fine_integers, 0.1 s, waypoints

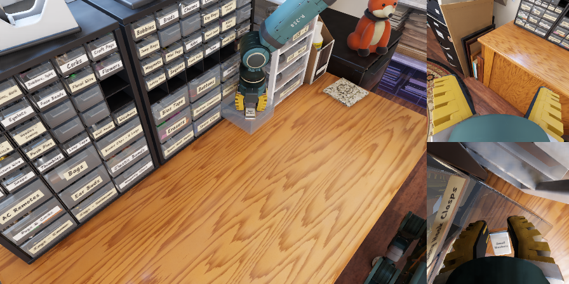R 166 -736 59, -9 -7 -99, -63 78 0, 30. L 505 35 254, 44 -76 -48, -86 -52 3, 87. Camera 701 -328 658, -45 -48 -75, -70 71 -4
16558,-73570,5934,10064,-28547,593,3009,50506,3534,25422,20340,-11250,11844,8696

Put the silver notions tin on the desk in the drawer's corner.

16696,-73533,3934,10477,-28534,634,2587,50505,3529,25425,20338,-11251,11846,8702
